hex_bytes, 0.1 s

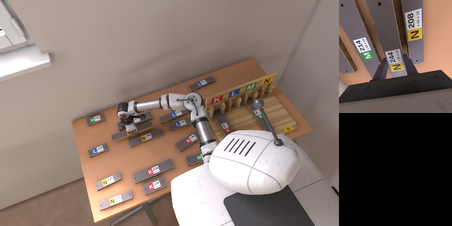R -277 1279 699, 0 100 0, 38 0 -93, 41. Base. Camera 1322, -4 84 54, 100 5 0

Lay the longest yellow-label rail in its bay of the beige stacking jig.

8E98457788008047A1B70800800800
